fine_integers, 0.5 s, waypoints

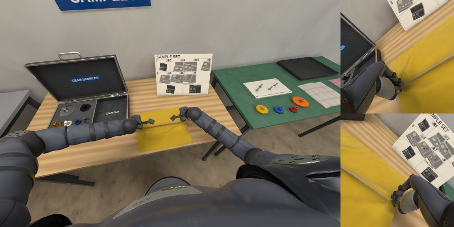R 514 -187 31, 0 0 -100, 100 0 0, 0, tips 14 33 124, 23 44 123, 7 45 124, -10 43 56, -22 42 51. L 515 95 32, 0 0 -100, -100 0 0, 0, tips 17 -36 123, 23 -42 123, 5 -43 124, -10 -43 56, -22 -42 51. Base. Head -13 54. Camera 122 -16 682, 57 -13 -81, -22 -98 0
51369,-18697,3085,22249,22164,-23,0,1407,3283,12374,2316,4385,12345,701,4534,12428,-1009,4273,5593,-2188,4184,5110,51545,9536,3202,22182,-22229,91,0,1696,-3577,12292,2313,-4192,12265,536,-4337,12373,-997,-4301,5582,-2181,-4162,5079,0,0,0,-2189,9505

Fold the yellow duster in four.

56630,-18960,13310,21795,21676,974,0,1671,5249,11651,1995,3662,12008,469,3700,11945,-1063,4228,5638,-2128,4108,5142,56950,9753,13341,22645,-22699,1036,0,1729,-5217,11673,2088,-3809,12077,450,-3669,11990,-1009,-4328,5568,-2142,-4163,5074,1,-2,-14,-2183,9505
